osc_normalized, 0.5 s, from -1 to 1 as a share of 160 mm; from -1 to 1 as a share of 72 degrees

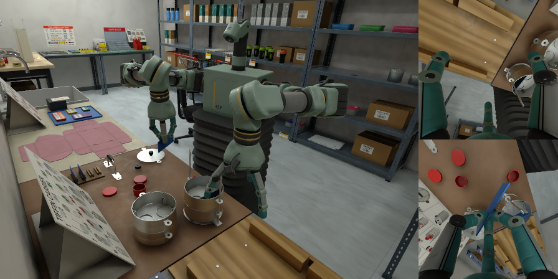R 484 -16 1118, -10 -3 -99, -28 96 0, 0, tips 0 -9 146, 6 4 146, -6 4 146. L 574 337 1109, 0 0 -100, 62 -79 0, 142, tips 0 81 147, 70 -41 147, -71 -41 147. Base. Camera 1037 555 1499, -74 -51 -43, -58 81 4

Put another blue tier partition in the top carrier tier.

[-0.146, 0.562, -0.131, 0.000, 0.007, -0.210, 0.93, 0.000, 0.000, 0.000, 0.000, 0.000, 0.000, 0.000, 0.000, 0.000, 0.000, 0.000, 0.000, 0.000, 0.000, 0.000, -1.00, 0.000, 0.000, 0.000, 0.000, 0.000, 0.000, 0.000, 0.000, 0.000, 0.000, 0.000, 0.000]
